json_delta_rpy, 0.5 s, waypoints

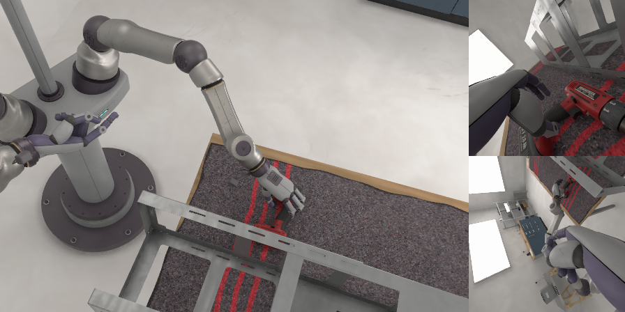R 431 -84 555, -36 86 36, 45 50 -74, 0, tips 36 86 104, 29 124 133, 5 28 83, -11 24 77. L 815 241 81, 30 5 -95, -94 -15 -30, 63, tips 16 -12 137, 26 -91 138, 5 -91 138, -15 -92 134. Camera 1069 -342 1399, -32 40 -86, 72 69 6

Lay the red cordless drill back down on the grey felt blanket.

{"right": {"position": {"x": 0.0, "y": 0.1, "z": 0.1}, "rotation": {"roll": -0.1, "pitch": -0.1, "yaw": 0.0}, "thumb": {"thumb_x": -0.1, "thumb_y": 0.0, "thumb_z": 0.0}, "index": {"index_x": -0.1, "index_y": -0.7, "index_z": 0.0}, "middle": {"middle_x": 0.0, "middle_y": 0.3, "middle_z": -0.2}, "ring": {"ring_x": 0.0, "ring_y": 0.0, "ring_z": -0.1}}, "left": {"position": {"x": -64.8, "y": 15.6, "z": 82.1}, "rotation": {"roll": 0.0, "pitch": 0.2, "yaw": 0.0}, "grip": 0.71, "thumb": {"thumb_x": 0.5, "thumb_y": 6.9, "thumb_z": 0.0}, "index": {"index_x": 0.3, "index_y": -6.8, "index_z": 0.0}, "middle": {"middle_x": 0.0, "middle_y": -6.9, "middle_z": 0.0}, "ring": {"ring_x": -0.3, "ring_y": -6.4, "ring_z": 0.0}}}
